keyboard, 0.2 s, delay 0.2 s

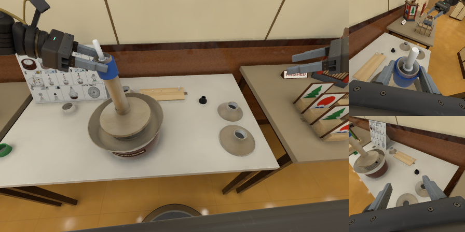R 366 252 402, -66 58 48, 59 0 81, 73. L -204 231 380, 83 49 26, 30 -1 -95, 55. Base. Camera 641, 0 78 62, 100 0 0

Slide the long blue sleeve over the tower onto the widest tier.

L> d1 f38 x10
